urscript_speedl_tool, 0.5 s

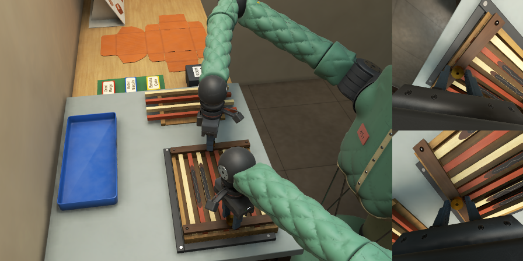R 51 905 956, 0 100 0, -16 0 -99, 35. L 98 903 657, 0 100 0, -53 0 85, 35. Camera 966, 0 67 75, 100 0 0

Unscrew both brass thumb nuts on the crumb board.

speedl(in_tool([0.000, 0.000, 0.000, 0.00, 0.00, 2.11]), a=5) # right
rq_move(174) # right
speedl(in_tool([0.001, -0.001, 0.001, 0.00, 0.00, 2.12]), a=5) # left
rq_move(174) # left
